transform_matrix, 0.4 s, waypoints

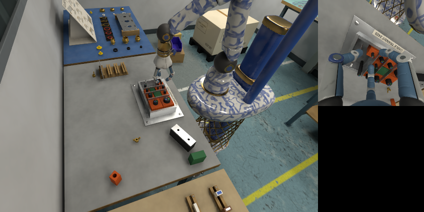R 368 -82 104, -2 -1 -100, -3 100 -1, 45, tips 0 -30 146, 26 15 147, -27 16 146. Base. Camera 653 561 705, -26 -59 -77, -94 33 7
matrix: -0.999 -0.025 -0.021 0.368 -0.025 1.000 -0.012 -0.082 0.021 -0.012 -1.000 0.104; gripper: 0.045; thumb: 0.000 -0.030 0.146; index: 0.026 0.015 0.147; middle: -0.027 0.016 0.146
base: 0.000 0.000 0.000

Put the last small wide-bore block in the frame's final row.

matrix: -0.999 -0.025 -0.022 0.368 -0.025 1.000 -0.012 -0.082 0.022 -0.012 -1.000 0.121; index: 0.027 0.016 0.146
